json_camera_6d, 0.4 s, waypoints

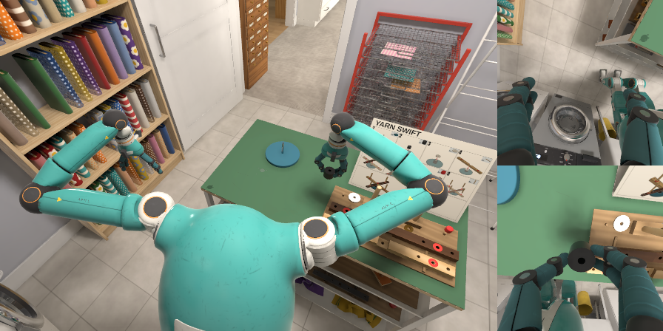R 309 20 1003, 6 65 76, 93 23 -27, 29, tips 0 -23 144, 12 22 146, -12 23 146. L -413 11 1009, 5 66 75, 98 12 -17, 126, tips 0 75 145, 12 -74 147, -12 -74 147. Base. Camera 955, -5 -66 -75
{"right": {"position": [0.309, 0.020, 1.003], "rotation": [0.355, -0.721, 0.595, 0.933, 0.234, -0.273], "gripper": 0.029, "thumb": [0.000, -0.023, 0.144], "index": [0.012, 0.022, 0.146], "middle": [-0.012, 0.023, 0.146]}, "left": {"position": [-0.413, 0.011, 1.009], "rotation": [0.203, -0.745, 0.636, 0.978, 0.120, -0.172], "gripper": 0.126, "thumb": [0.000, 0.075, 0.145], "index": [0.012, -0.074, 0.147], "middle": [-0.012, -0.074, 0.147]}, "base": [0.000, 0.000, 0.000]}

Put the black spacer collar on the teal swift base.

{"right": {"position": [0.229, -0.062, 1.108], "rotation": [0.012, -0.760, 0.649, 0.997, -0.037, -0.062], "gripper": 0.014, "thumb": [0.000, 0.002, 0.133], "index": [0.012, 0.003, 0.139], "middle": [-0.012, 0.002, 0.139]}, "left": {"position": [-0.413, 0.011, 1.009], "rotation": [0.204, -0.744, 0.636, 0.978, 0.120, -0.172], "gripper": 0.126, "thumb": [0.000, 0.075, 0.145], "index": [0.012, -0.074, 0.147], "middle": [-0.012, -0.074, 0.147]}, "base": [0.000, 0.000, 0.000]}
